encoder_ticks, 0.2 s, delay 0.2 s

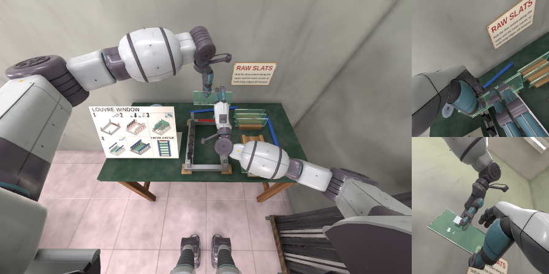R joints 44 38 -72 111 -74 -72 103, 679 -65 261, 98 -1 -21, 21 -1 98, 90, tips 22 2 153, 33 113 154, 9 113 154. L joints 91 29 -84 97 60 -84 67, 713 -3 284, -22 1 -98, -98 1 22, 0, tips 22 -48 153, 34 -68 154, 9 -67 155. Torso joints 558. Base. Head 0 54. Camera 116 1 728, 58 0 -81, 0 -100 0
2544,2481,1224,3312,1211,1231,3220,90,22,2,153,33,113,154,9,113,154,3084,2375,1089,3149,2734,1097,2816,0,22,-48,153,34,-68,154,9,-67,155,558,0,0,2048,2049,2668

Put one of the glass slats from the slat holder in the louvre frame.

2540,2568,1245,3405,1402,1259,3153,65,22,16,153,33,98,154,9,99,155,3085,2375,1090,3149,2735,1098,2815,1,24,-70,145,32,-58,151,8,-57,150,558,0,0,2048,2049,2668
